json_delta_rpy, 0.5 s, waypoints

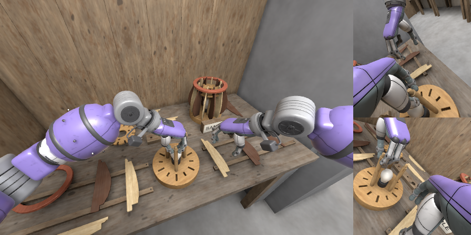R 434 -186 180, 2 2 -100, 78 62 2, 62, tips 15 8 124, 24 86 126, 6 85 125, -10 40 66. L 430 -12 175, 0 -4 -100, -24 97 -4, 9, tips 15 -35 124, 23 -61 125, 6 -56 125, -10 -43 56. Base. Camera 148 -4 557, 77 -4 -64, -5 -100 0

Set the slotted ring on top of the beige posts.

{"right": {"position": {"x": 0.2, "y": 0.2, "z": -0.3}, "thumb": {"thumb_x": 0.0, "thumb_y": 0.3, "thumb_z": 0.0}, "index": {"index_x": 0.0, "index_y": 0.2, "index_z": 0.0}, "middle": {"middle_x": 0.0, "middle_y": 0.2, "middle_z": 0.0}, "ring": {"ring_x": 0.0, "ring_y": 0.5, "ring_z": -0.1}}, "left": {"position": {"x": 0.2, "y": 0.0, "z": 0.3}, "grip": 0.29, "thumb": {"thumb_x": -0.1, "thumb_y": 9.3, "thumb_z": -0.1}, "index": {"index_x": 0.0, "index_y": -7.3, "index_z": 0.0}, "middle": {"middle_x": -0.1, "middle_y": -11.9, "middle_z": 0.0}, "ring": {"ring_x": 0.0, "ring_y": 3.2, "ring_z": 7.2}}, "base": {"forward": 0.0, "left": -0.2, "turn_left": 0.0}}
